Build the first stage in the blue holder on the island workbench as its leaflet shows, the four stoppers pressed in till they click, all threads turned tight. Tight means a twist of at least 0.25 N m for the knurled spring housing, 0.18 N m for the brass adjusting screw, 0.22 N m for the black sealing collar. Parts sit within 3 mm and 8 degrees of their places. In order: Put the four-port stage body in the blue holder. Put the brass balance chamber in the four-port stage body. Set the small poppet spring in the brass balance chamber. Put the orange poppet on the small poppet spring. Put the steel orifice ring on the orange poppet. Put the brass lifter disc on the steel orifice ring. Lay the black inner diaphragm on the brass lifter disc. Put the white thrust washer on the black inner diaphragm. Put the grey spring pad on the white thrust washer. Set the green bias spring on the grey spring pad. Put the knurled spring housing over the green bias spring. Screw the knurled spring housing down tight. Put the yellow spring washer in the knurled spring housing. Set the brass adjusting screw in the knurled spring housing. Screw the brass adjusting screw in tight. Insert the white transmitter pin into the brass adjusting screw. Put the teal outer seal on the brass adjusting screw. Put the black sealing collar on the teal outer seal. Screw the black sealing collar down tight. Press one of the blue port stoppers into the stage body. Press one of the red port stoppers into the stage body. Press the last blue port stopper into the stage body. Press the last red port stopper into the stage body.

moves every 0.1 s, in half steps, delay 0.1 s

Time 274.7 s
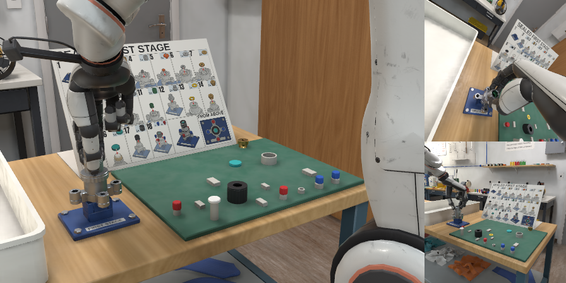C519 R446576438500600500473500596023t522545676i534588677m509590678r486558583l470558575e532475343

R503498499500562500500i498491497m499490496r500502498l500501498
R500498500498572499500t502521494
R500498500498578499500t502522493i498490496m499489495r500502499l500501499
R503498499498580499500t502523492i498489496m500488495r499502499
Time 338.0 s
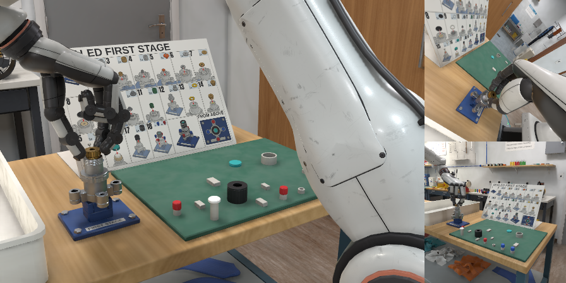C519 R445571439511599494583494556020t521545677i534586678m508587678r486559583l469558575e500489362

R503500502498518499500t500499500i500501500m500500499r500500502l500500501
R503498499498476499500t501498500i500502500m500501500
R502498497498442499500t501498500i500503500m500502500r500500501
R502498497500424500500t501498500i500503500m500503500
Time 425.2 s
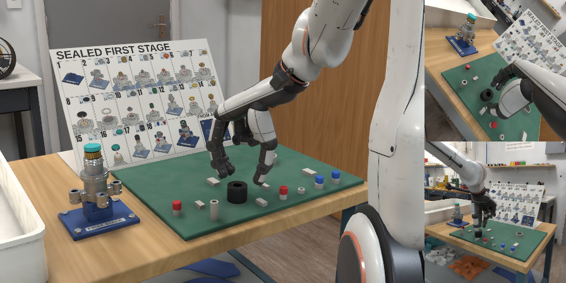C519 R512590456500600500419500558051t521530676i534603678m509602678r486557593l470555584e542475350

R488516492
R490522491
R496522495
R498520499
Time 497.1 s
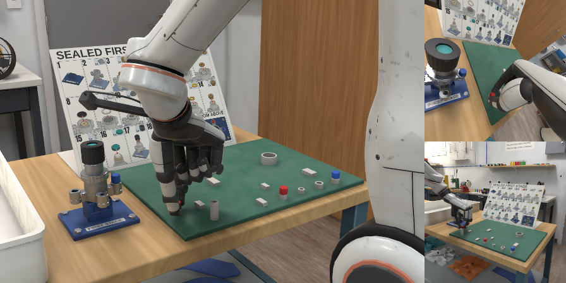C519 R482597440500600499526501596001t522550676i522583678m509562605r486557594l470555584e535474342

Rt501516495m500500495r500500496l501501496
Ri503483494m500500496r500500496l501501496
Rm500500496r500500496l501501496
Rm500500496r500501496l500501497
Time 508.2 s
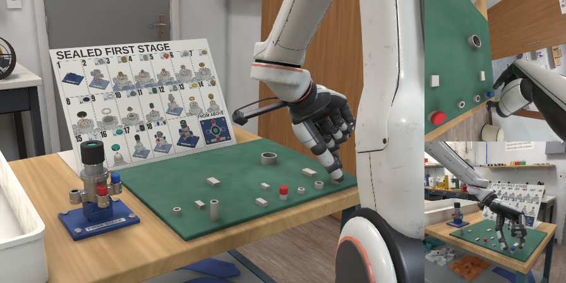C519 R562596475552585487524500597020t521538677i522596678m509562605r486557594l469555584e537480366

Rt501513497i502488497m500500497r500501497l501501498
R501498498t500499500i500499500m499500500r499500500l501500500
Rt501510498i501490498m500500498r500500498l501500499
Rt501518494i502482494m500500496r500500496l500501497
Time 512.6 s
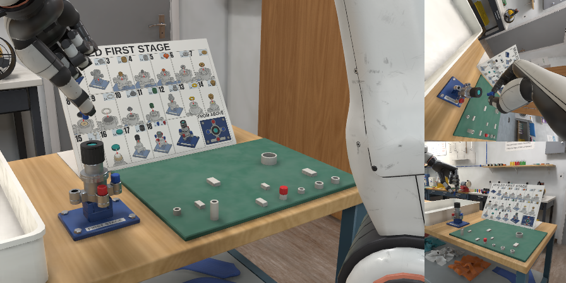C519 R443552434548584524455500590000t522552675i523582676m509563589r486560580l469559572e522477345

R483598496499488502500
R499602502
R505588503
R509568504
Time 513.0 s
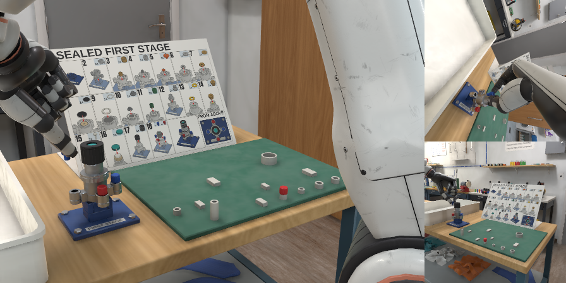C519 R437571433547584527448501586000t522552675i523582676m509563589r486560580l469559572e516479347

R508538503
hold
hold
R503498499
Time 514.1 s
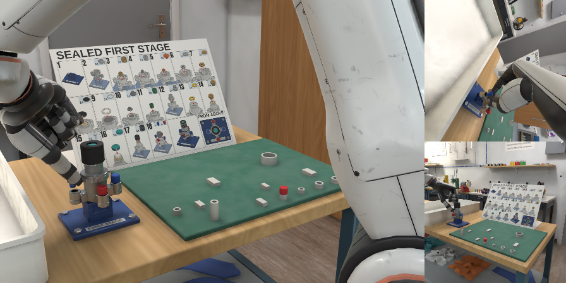C519 R438581434546585528448500586000t522552675i523582676m509563589r486560580l469559572e514479348

R504504501
R503502499
R501502498
R503502499
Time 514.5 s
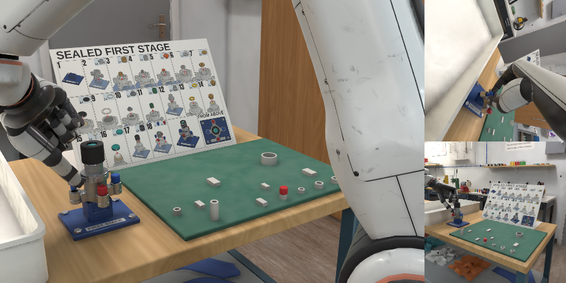C519 R438582434546585528448500586000t522552675i523582676m509563589r486560580l469559572e513480348

R503504499
R503504499
R503502499
R503502499
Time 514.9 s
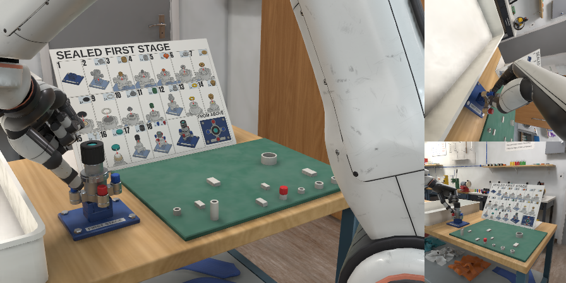C519 R438583434546585528448500586000t522552675i523582676m509563589r486560580l469559572e513480349

R503504499
R503506499
R503506499
R503506499t504512496m500501500r499501499
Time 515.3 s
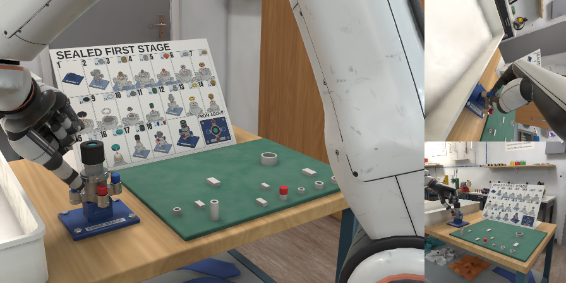C519 R438584434546585528448500586000t521552675i523583676m509563589r486560580l469559572e513480349

hold
hold
hold
Rt502516495i502484495
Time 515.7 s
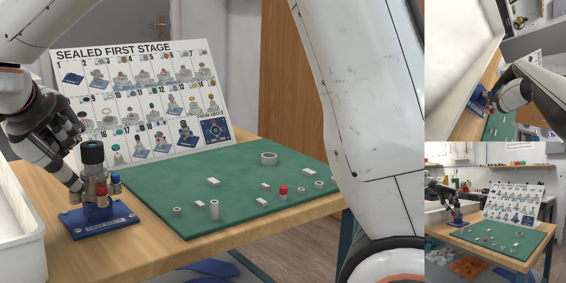C519 R438585434546584528448500586000t523552675i523583677m510564589r485561579l469559572e513480349

R501498498t503526490i504475490m500500501r500500501
R501500498t503527489i505473489r500501500
R501502498t503528489i505472488
R501504498
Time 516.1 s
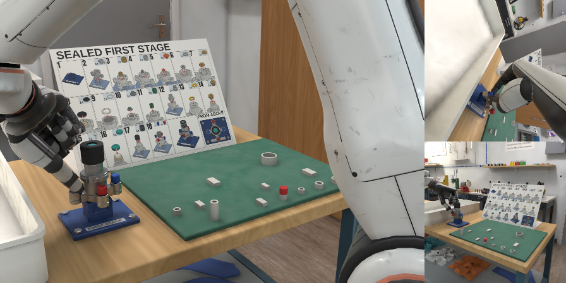C519 R438585434546585528448500586000t522553675i523582677m510564589r486561580l469559572e513480349

R503504499
R503506499
R503510499499500502500
R503512499
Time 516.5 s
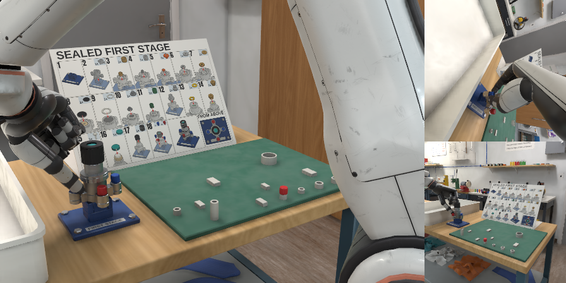C519 R438586434545585528448500586000t521553675i523582677m510564589r486561580l469559572e512480349

R504516501
R504518501
R506520502
R507524500
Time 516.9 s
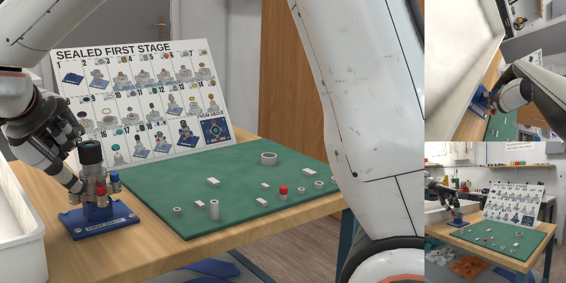C519 R438586434545585528448499585000t520553675i523582677m510564589r486561580l469559572e512480349

R509526501
R502500501500500500500
R503498502
R503502502498500499500
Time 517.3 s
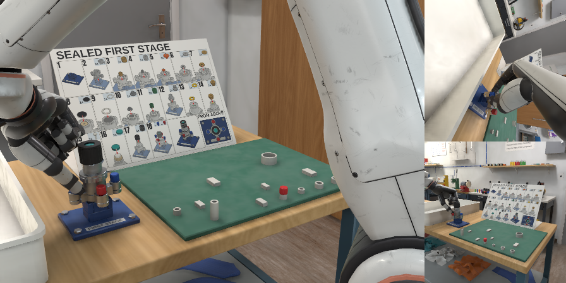C519 R438586434545585528448499586000t519552675i523582677m510564589r486561580l469559572e512480349

Rt505529489i505473489
hold
hold
R502498501500500500500
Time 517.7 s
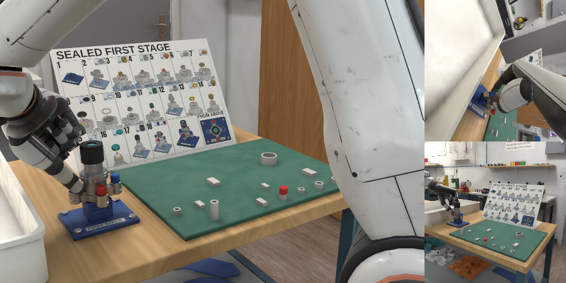C519 R438586434545585528448499586000t520552675i524581677m510564589r486561580l469559572e512480349

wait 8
Rt502519493i502482493
Rt500505499i500496499
R503498499t500499500i500501500r501500500l499500500
R503498499t500499500i500501500
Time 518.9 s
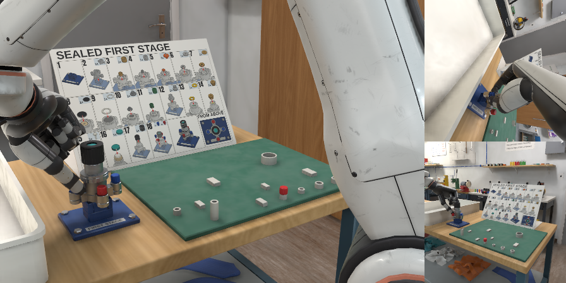C519 R438586434545585528448499586001t520551676i523582677m510564589r486561580l469559572e512480349

Rt500499500i500502500
hold
R503496499t500497500i500503500r499500500l501500500
R501486498t501488500i499510501m500501504r499498505l502498505
R498472496t501483500i498517501m499498509l501499505
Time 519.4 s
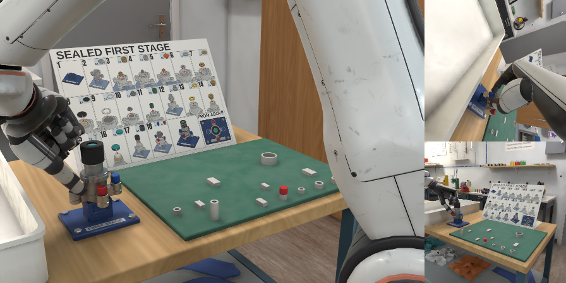C519 R438585434545585528448500586006t520547676i523586677m510564590r486561580l468559572e512480349

R496458495i498513500m499499506r500497509l501497508
R499442494499498502500i499507500m499498509r500499505l500499505
R505418496498494503500m500499507r500501505l500500504
R522408500494488506500i500501500m500498506r500500503l501500502
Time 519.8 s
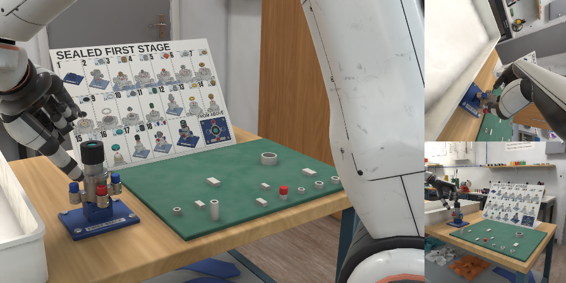C519 R437575433544585528447499585028t521532676i522601678m509562600r486558589l469556581e516479347

R552418509492484509500t501500501m500500503r500500503l501500502
R583444517491482513500m500500502r500499502
R603482523488480514500r500499502l501500502
R606508525489480512500
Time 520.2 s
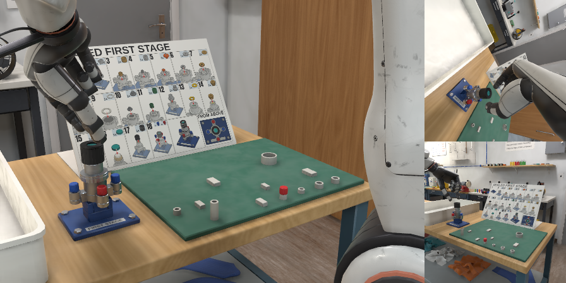C519 R449561435534590528436500577029t521532677i522602678m509561605r486558592l469556583e533475340

R601520525491482510500r500499501l501499501
R595518523491484510500
R584516523490486508500
R575514521491488506500
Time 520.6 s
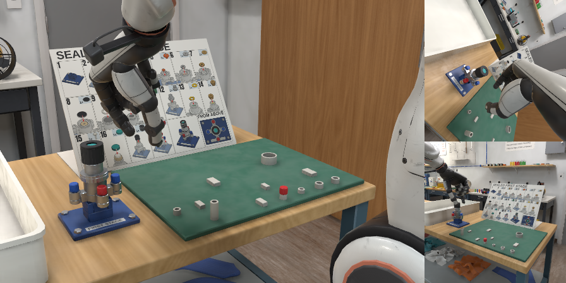C519 R469565440523594525426500567028t522532677i522602678m509561605r486557594l470555585e546474330

R571514519492488504500
R570514518494488506500
R570514518492486504500
R570514518492486504500
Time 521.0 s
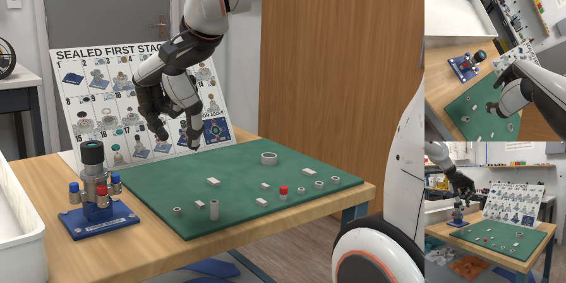C519 R486569445515597521419500559028t522532677i522602678m509561605r486557594l470555585e546474325

R576516523489486505500
R587520525488484507500
R593522526488482507500
R599522528487480505500
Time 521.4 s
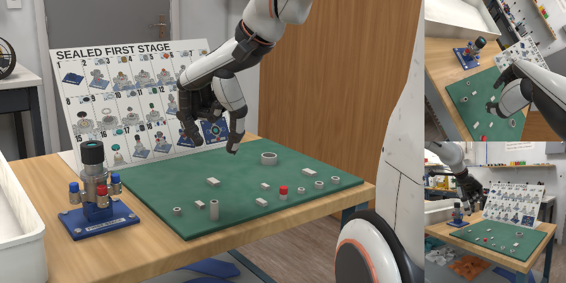C519 R501572449508598516413499550028t522532677i522602678m509561605r486557594l470555585e543474329

R605526530485480504500
R605530530483480503500
R598542527484480502500
R584558525483480500500
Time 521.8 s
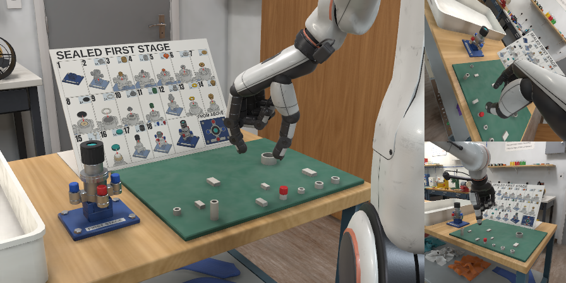C519 R522578455501600507407499536028t522532677i522602678m509561605r486557594l470555584e542474345

R561564517486484500500
R533560508
R513544502
R501520498
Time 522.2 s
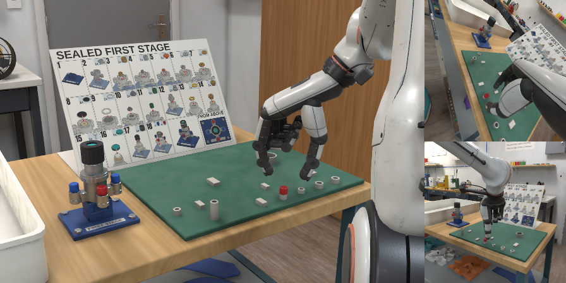C519 R534590458499600500404499528028t522532677i522602678m509561605r486557594l470555585e548479363

R499504497
hold
hold
hold
hold
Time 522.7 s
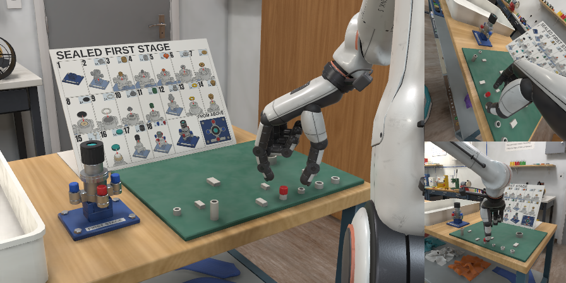C519 R534592458500600500404500528028t522532677i522602678m509561605r486557594l470555584e548479364

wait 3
R491510492t500506500i500496500
R487522487t500511500i500491500
R491524489t500512500i500489500
R498518496t500505500i500490500
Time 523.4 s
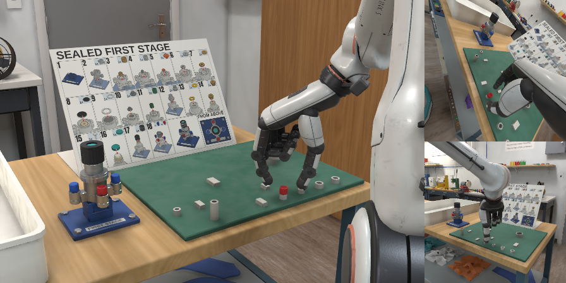C519 R532594456501600500404501528021t522537677i522598678m509561605r486557594l470555585e547479364

R499510497t500503500i500496500
Rt500502499
Rt501511497i501492497m500501498r500500498l500501498
Rt500502499i500497499m500501500r499500500l500501500
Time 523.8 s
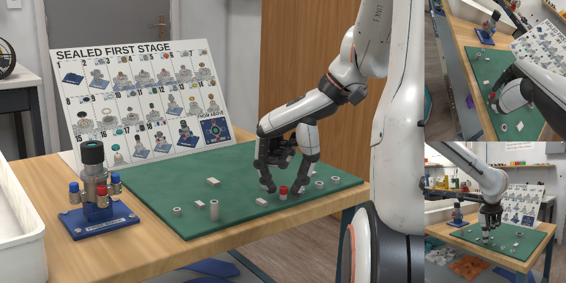C519 R532597456501600500404501528010t522544677i522590678m509561605r486557594l470555584e547479365

Rt499499501i499500501r500500501l500500501
Rt499499502i499502502
Ri500498501m500500501
Rt500505500i501495500
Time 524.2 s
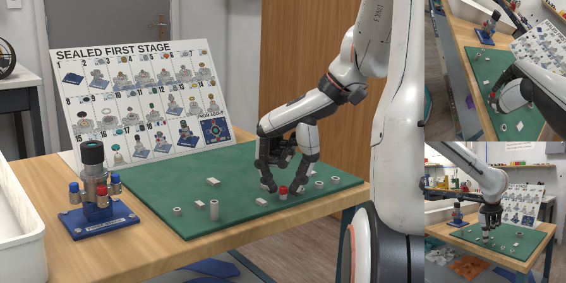C519 R532597456501600500404501528007t522547677i522588678m509562605r486557594l470556585e547479365

Rt500506500i501494500
Rt500506500i501494500
Rt500503499i500497499
Rt501509496i501491496m500500497r500500497l500500497
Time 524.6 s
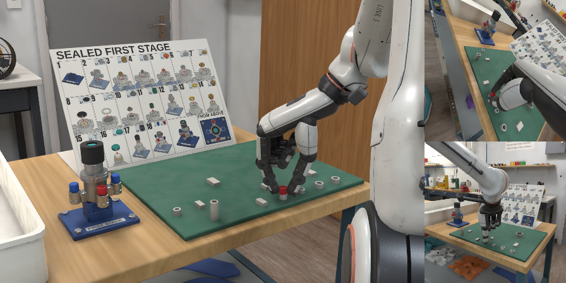C519 R532597456501600500404501528001t522551678i523584679m509562605r486557594l470555585e547479365

Rt501516494i502485494m500499495r500500496l501500496
Rt502518494i503483494r500500496l501501496
Rm500500495r500500496l501501496
Rm500500495r500500496l501501496
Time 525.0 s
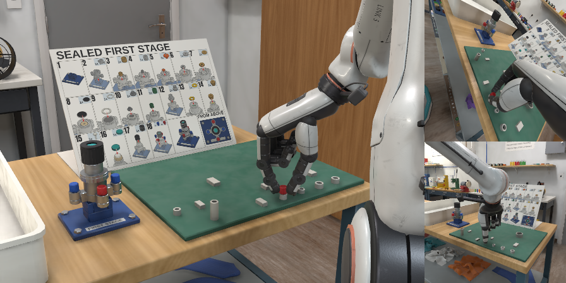C519 R532597456501600500404501528000t521552676i523582678m509562601r486557590l470556581e547479365

Rr500500496
Rm500500496r500501496l500501497
Rm500500496r500501496l500501497
R500496500
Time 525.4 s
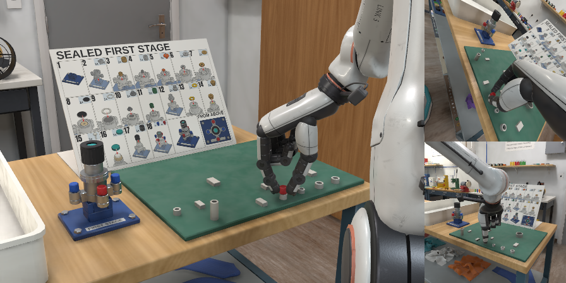C519 R532597456501600500404501528000t522552676i523582678m509562596r486557585l470557577e547479365

R500486500m500500496r499501497l500501497
R498474499
R497462498500498500500m500501497r499502498
R491458496500496500500
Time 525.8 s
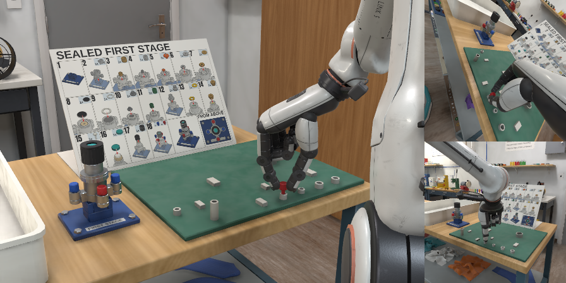C519 R532594456500600500404500528000t522552676i523582678m509562591r486558581l469559573e547479364

R466452497500490500500m500502498r500502498l500501499
R440448496500482500500
R420452494500478500500
R411462493498478499500
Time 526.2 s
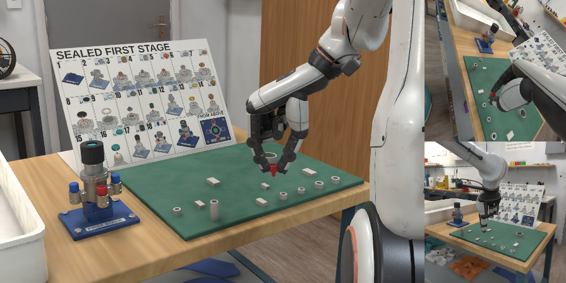C519 R525584456501600501402500520000t522552676i523582678m509564589r486560580l469560572e545478360

R404466493497476501500
R401466493499476502500
R404468493501476503500
R404468493501476503500
